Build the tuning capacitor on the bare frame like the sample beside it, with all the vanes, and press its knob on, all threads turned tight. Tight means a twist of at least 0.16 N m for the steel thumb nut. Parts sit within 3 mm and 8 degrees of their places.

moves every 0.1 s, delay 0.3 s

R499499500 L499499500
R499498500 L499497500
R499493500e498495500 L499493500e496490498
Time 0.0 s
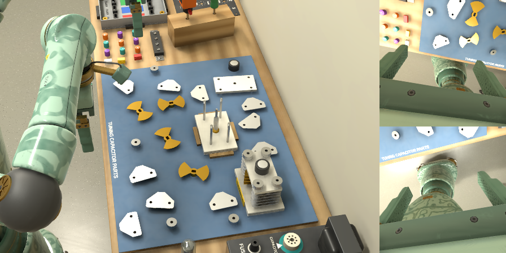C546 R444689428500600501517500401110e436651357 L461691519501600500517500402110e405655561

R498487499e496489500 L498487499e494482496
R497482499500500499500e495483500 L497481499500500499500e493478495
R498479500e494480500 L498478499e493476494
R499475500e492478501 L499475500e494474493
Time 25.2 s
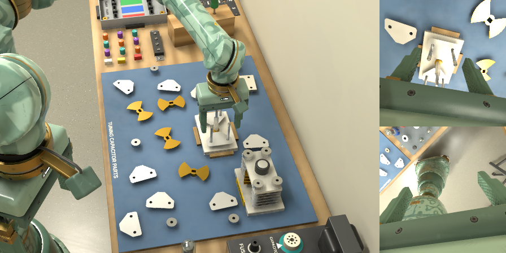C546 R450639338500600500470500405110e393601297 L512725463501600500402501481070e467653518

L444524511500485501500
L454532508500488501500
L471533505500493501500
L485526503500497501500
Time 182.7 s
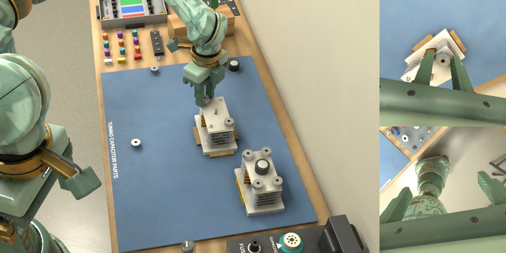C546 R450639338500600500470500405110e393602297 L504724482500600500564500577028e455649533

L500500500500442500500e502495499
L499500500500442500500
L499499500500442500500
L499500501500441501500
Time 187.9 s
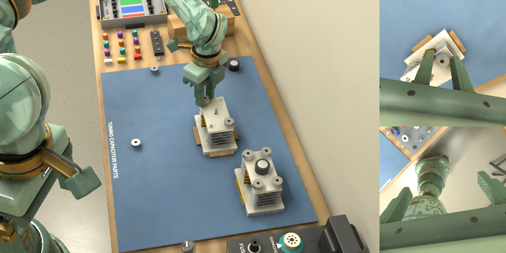C546 R450639339500600500470500405110e393602297 L503724483500600500555500583029e455650533

L500499500500441500500
L499499500500441500500
L499499500500442500500e502494499
L500500500500442500500
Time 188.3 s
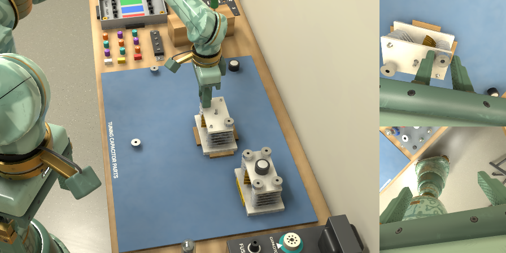C546 R450639339500600500470500405110e393602297 L503724483500600500470500595029e455649533

L500500500500442500500
L499500500500441500500
L499499500500442500500
L500499500500442501500
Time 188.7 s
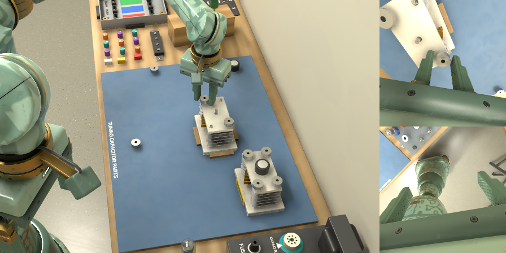C546 R450639338500600500470500405110e393602297 L503724483501600499407501536029e455647533

L500500500500442501500
L500500500500441500500
L499499500500441500500e501496499
L499499501500442500500
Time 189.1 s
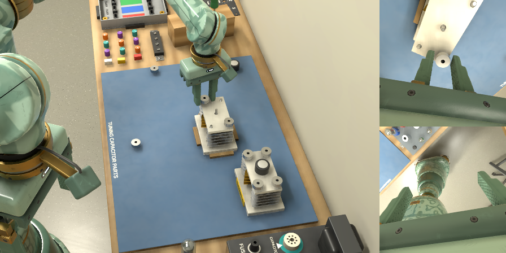C546 R450639339500600500470500405110e393602297 L503724482500600500414500450029e455647533

L500500500500442500500
L500500500500442500500
L500499500500441500500
L499499500500441500500e502495499
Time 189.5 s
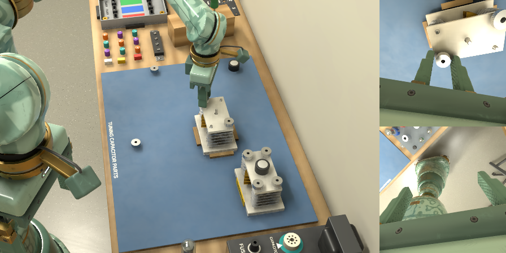C546 R450639339500600500470500405110e393601297 L503724483501600500485500401029e456646532

L499499500500444500500
L500499500500455500500
L500500500500467500500
L499500500500482500500
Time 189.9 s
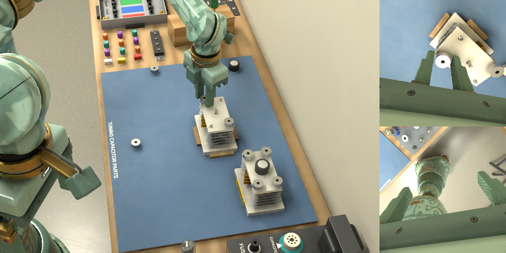C546 R450639339500600500470500405110e393602297 L503724483501600500568500427029e456645532

hold
hold
hold
L500500500500512500488
